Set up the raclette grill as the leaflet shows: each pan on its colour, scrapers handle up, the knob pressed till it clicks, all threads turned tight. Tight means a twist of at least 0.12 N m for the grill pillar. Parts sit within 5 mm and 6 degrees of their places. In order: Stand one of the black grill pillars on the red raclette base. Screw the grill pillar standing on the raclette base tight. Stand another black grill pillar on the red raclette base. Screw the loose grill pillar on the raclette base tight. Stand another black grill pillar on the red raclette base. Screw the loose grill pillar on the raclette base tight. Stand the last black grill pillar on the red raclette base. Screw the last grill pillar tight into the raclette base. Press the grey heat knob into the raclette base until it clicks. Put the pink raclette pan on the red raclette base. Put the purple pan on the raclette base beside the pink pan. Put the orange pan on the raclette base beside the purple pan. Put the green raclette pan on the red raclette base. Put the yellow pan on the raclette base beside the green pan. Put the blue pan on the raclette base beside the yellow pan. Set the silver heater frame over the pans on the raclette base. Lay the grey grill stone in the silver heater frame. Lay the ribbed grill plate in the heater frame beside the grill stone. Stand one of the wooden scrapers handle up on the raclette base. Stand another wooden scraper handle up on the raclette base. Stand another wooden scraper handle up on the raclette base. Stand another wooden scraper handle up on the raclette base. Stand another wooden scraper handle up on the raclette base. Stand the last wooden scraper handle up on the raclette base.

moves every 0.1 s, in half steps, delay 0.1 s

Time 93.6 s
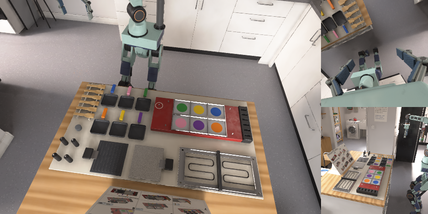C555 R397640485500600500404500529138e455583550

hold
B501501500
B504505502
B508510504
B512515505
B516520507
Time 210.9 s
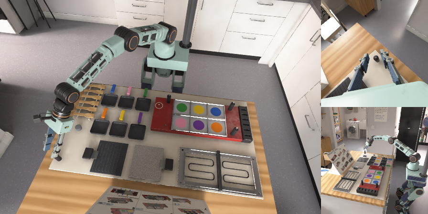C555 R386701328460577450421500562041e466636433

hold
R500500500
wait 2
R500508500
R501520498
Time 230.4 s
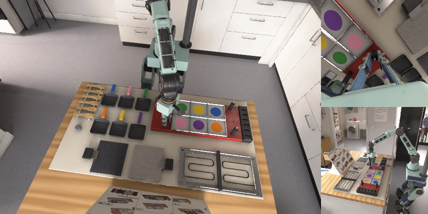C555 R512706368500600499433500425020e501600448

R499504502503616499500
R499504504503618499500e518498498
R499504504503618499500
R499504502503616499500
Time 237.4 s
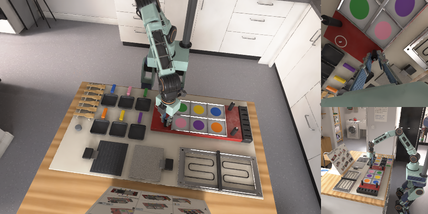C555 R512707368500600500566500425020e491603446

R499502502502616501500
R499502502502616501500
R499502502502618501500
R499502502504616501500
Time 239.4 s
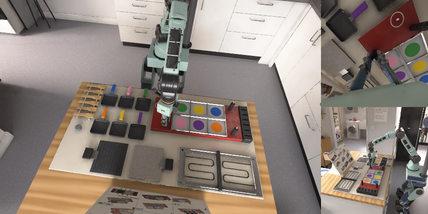C555 R512707368500600499555500583020e522599448

R500504500504616499500
R500504500503604499500
R500504500502588501500
R500504500501552503500
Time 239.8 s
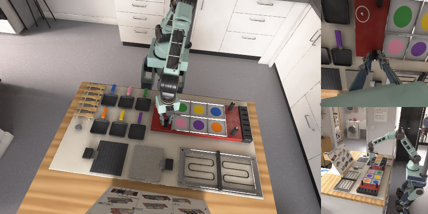C555 R512707369501600500599499513021e528601447

hold
R498504499500504500500
hold
R498504499500502500515
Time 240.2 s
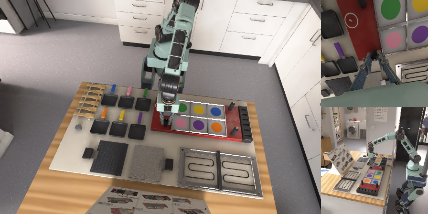C555 R512707369500600500600500490020e530601447

hold
hold
hold
R502498501
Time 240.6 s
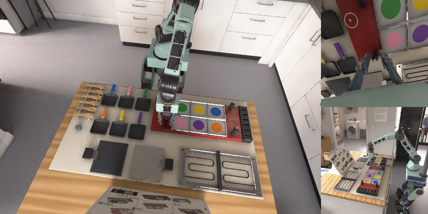C555 R512707368500600500599500489036e530601446

R502490501
R500480500500498500500
R496464499500496500500
R487452500500492500500
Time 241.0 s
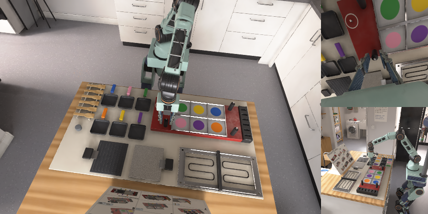C555 R512705369500600500599500490036e530601447

R468442500500480500500
R448440499502466501516
R420448500502450501500
R401456499503436499500
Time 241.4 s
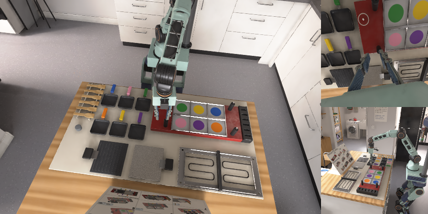C555 R505693369500600500600500505036e526598450

R388462499502428501500
R384470498502424501500
R382480499502422501500
R379490500501422503500
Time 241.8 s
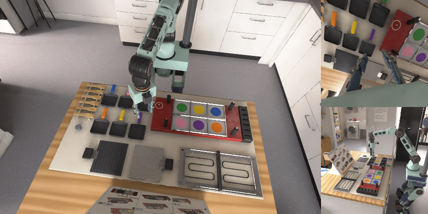C555 R482684368499600502584500555052e514599448

R381500501501422503500
R382508499499422502500
R380518499499422504500
R382528499499424504500
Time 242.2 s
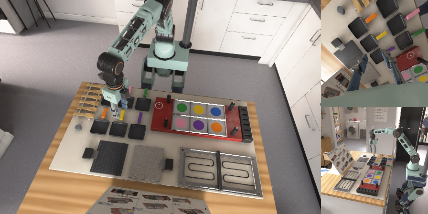C555 R456684368497600502538499592052e500603443

R386536499499424504500
R386544499499424504500
R390550500497428503500
R394556499497432503500
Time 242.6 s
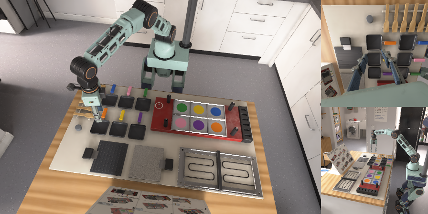C555 R430691368495600500481499598052e484612440

R401562499497434503500
R405564499497438503500
R420556500497448503500
R441546499497460503500
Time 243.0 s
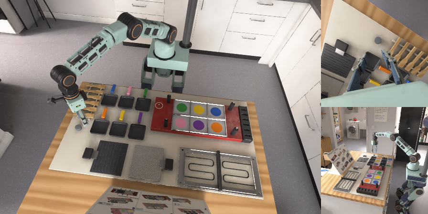C555 R410703369495600496440500580052e468626438

R466530499497476503500
R484518499499488502500
R494506498
hold
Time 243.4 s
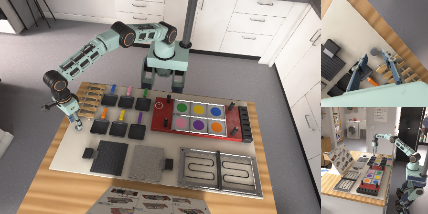C555 R399712369495600494421500562052e461635438

R500500500
hold
hold
R501506498
R501512498499500502500
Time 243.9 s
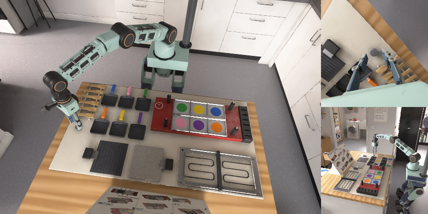C555 R399712368495600494421500562052e461635438

R501520498
R501522498499500502500
R501526498
R501524498
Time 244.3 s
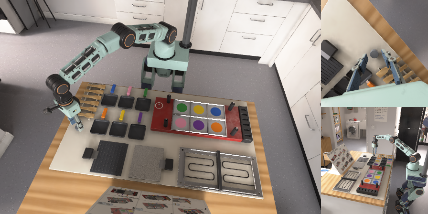C555 R399716368494600493421499562052e461635437

R500516500
R500510500
hold
hold
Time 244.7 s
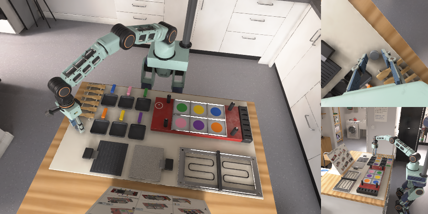C555 R399720368494600493421499562052e461636437

R500500500500500500469
hold
hold
hold
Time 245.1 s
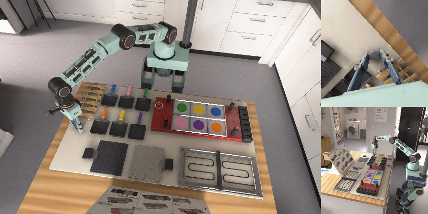C555 R399720368494600493421499562034e461636437

hold
hold
hold
hold
R502492501
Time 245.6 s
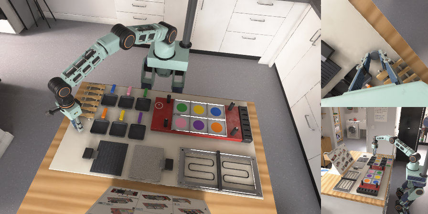C555 R399720368494600493421499562030e461636437

R506484502
R523472506500498500500
R546464514500496500500
R572456523500494500500
